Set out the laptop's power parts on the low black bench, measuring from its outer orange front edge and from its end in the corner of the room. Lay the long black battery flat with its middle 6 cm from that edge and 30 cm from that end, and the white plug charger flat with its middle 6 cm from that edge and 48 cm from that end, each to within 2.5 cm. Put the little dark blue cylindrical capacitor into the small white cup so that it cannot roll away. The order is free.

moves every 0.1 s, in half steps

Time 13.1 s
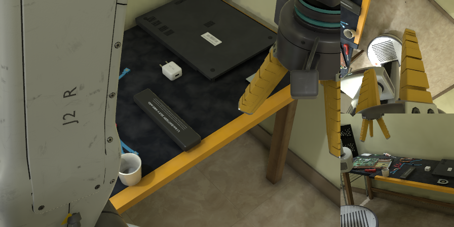C546 R531596344500600500599500485101e484502311

hold
R492510512
R481524530500502500500
R469538550500506500500
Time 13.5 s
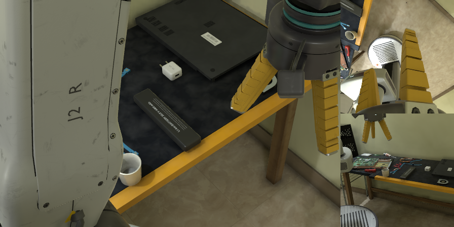C546 R528600348500600500599500484101e485502312

R462550567500508500500
R453556574500506500500
R447558577500506500500
R446558575500508500500
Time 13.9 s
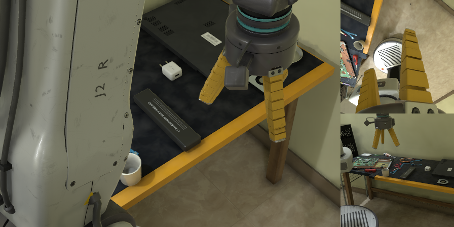C546 R518612364500600500598500478101e488506323

R448558574502508499500
R450558574502508499500
R452560573502508499500
R453564572500508500500
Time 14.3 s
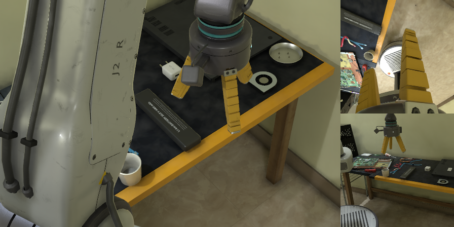C546 R507625379500600500596500473101e488513338

R452566570500506500500
R451566571502506499500
R448564571502508499500
R448564574502508499500
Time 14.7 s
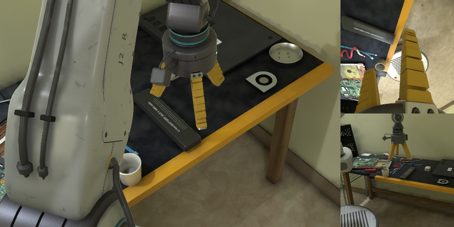C546 R496639394500600499595500467101e485524355

R449564573502508499500
R451566571503508500500
R451568571503506500500
R455566565502506499500
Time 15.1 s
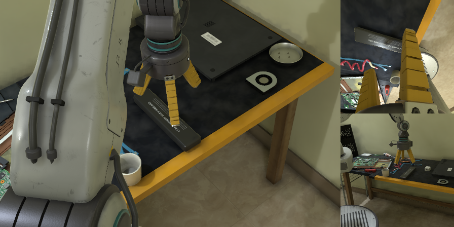C546 R485654410500600499593500463101e479538368

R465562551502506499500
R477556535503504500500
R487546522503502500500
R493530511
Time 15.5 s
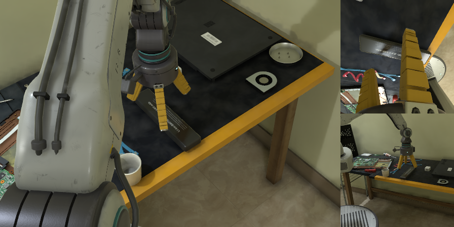C546 R480665416500600500592500460101e476551376

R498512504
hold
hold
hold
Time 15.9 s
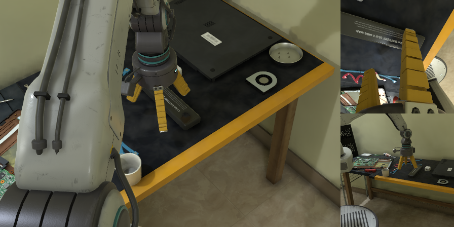C546 R480666417500600500592500460101e476552376

hold
hold
hold
R502484509
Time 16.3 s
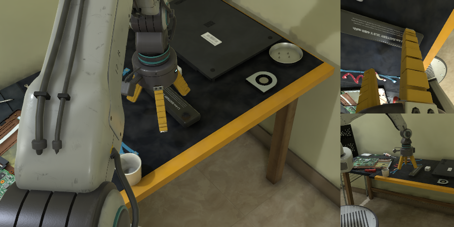C546 R480666417500600500592500460101e476552376

R501470523
R501472544500502500500
R501486562
R502500561
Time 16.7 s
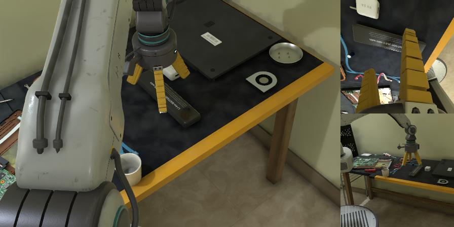C546 R480661427500600500591500459101e475554377

R505510549
R505518533
R501522520
R499516508
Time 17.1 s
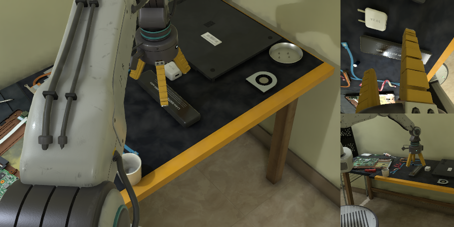C546 R481665434500600500591500459101e475564380

hold
hold
hold
R502514499
R500530500
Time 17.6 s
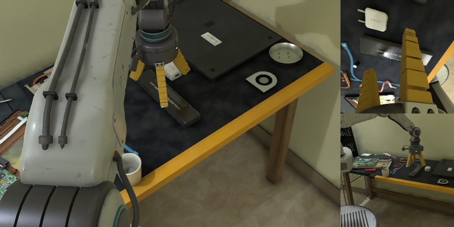C546 R481666434500600500591500459101e475565381

R499540498
R497540497500500500460
R499534496500500500460
R500522497500500500460
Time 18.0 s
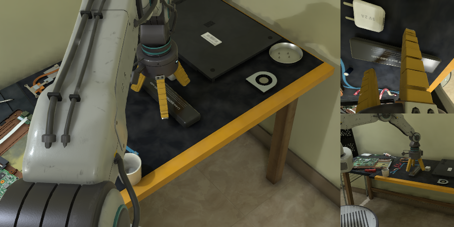C546 R480674433500600500591500459099e475572382

R502510499500500500460
R502504499500500500460
R502500499500500500460
R500498500500500500460
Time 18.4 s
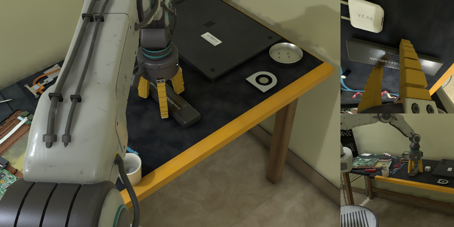C546 R480676433500600500591500459069e475573382

R500498500500500500460
R500498500503500500490
R502498499503500500490
R502498499500500500490
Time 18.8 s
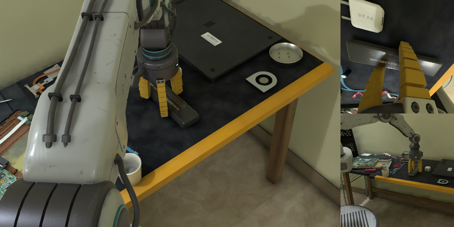C546 R480676433500600500591500459064e475573382

hold
hold
R507474502
R513452502500502500500
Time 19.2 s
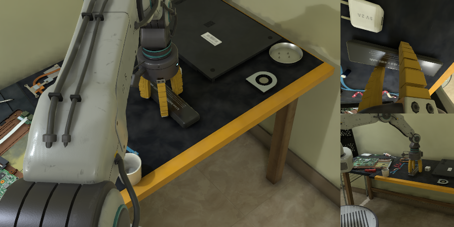C546 R481674433500600500591500459064e476572382

R516450500500512500500
R518466493500524500500
R522476492500532500500
R523482493500536500500
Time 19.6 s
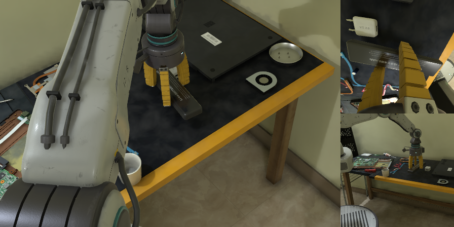C546 R485666433500600500584500446064e478565380

R525488492500536500500
R529492494500536500500
R529494494500538500500
R527496495500538500500
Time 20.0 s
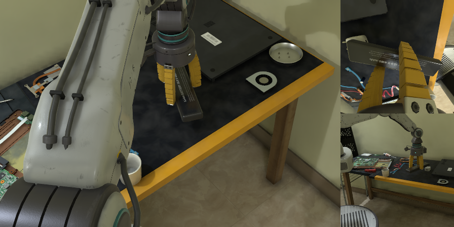C546 R490665431500600499565500424064e481564379

R527496495502538499500
R527498495502538499500
R525498495500538500500
R526496493500538500500
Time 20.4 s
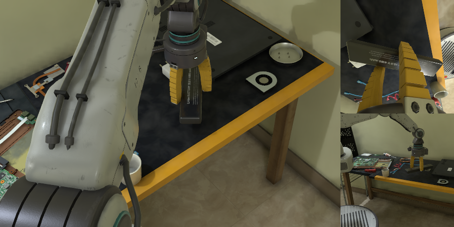C546 R496665430500600500541500409064e485564379

R526498493500536500500
R528498492500536500500
R526500491500538500500
R528498492502538499500
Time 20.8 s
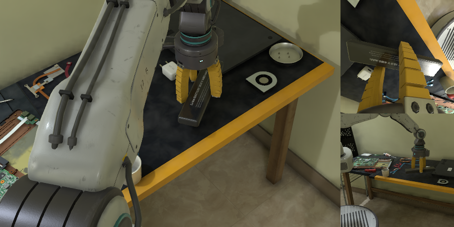C546 R502665429500600500513500401064e488564378

R528498492502538499500
R530498492500538500500
R528500492500536500500
R525504492500536500500
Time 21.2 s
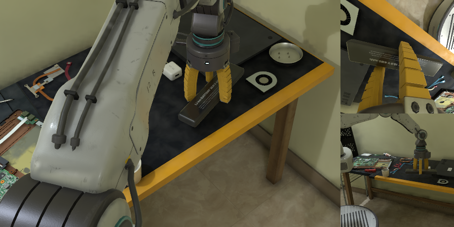C546 R508665427500600500485500401064e492564377

R525510492500538500500
R525514492500536500500
R525524492500524500500
R522532492500512500500
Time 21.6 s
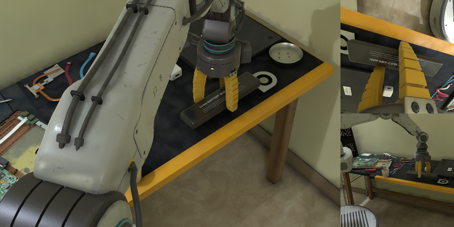C546 R513669426500600500461500408064e495567376

R513534494
R507530496
R503518497
hold
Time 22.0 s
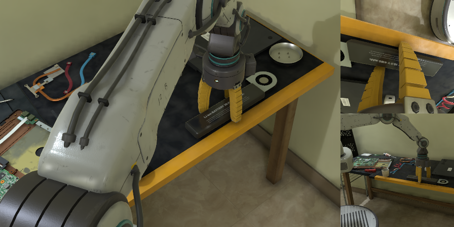C546 R515676425500600500459500409064e497573377

hold
hold
hold
R499498498
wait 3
R500500500500502500514
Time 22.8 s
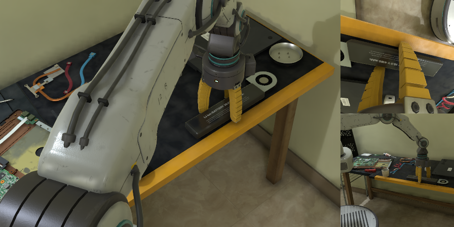C546 R515676425500600500459500409064e497572377

hold
R500500500500500500500
hold
hold
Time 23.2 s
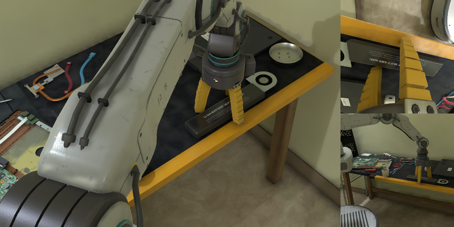C546 R515676425500600500459500409079e497573377

hold
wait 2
R498476501502498499460
R497450505504496499460
R487430519509492498460
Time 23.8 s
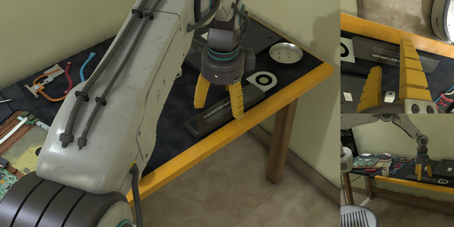C546 R515673425500600501460501408079e496568376

R473428533512488495500
R458440552515484495460
R448462566515484495460
R443482575515484495460
